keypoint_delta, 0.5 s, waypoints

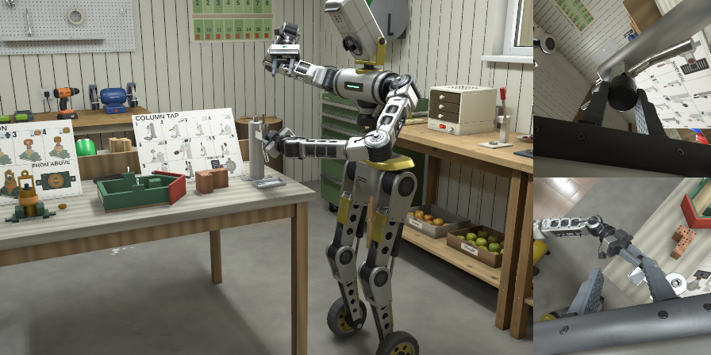R 56 156 2031, -17 74 -65, -97 0 25, 52. L 1 389 1963, -41 0 91, -70 64 -31, 33. Base. Camera 580, 0 27 96, 100 1 0

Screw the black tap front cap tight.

R500500500 L500502501520458508479541491 B500500500
